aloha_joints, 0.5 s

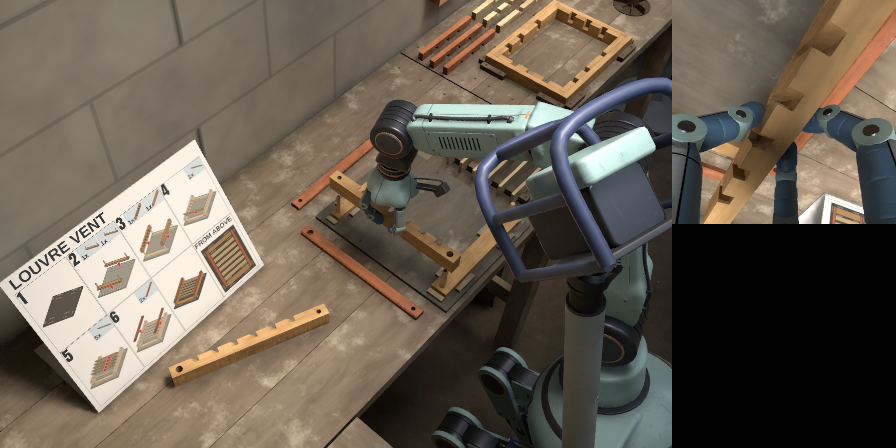R joints -12 -4 101 -5 69 -72, 411 70 115, 1 -3 -100, 7 100 -3, 26, tips 0 -25 147, 15 11 145, -16 12 144. Torso joints 54. Base. Camera -83 853 1260, 39 -49 -78, -78 -63 0
[-0.217, -0.068, 1.768, -0.087, 1.206, -1.257, 0.18, 0.000, -0.025, 0.147, 0.015, 0.011, 0.145, -0.016, 0.012, 0.144, 0.054, 0.000, 0.000, 0.000]

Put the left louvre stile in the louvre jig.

[-0.203, -0.063, 1.771, -0.050, 1.198, -1.287, 0.08, 0.000, -0.018, 0.144, 0.013, 0.008, 0.143, -0.014, 0.008, 0.143, 0.054, 0.000, 0.000, 0.000]
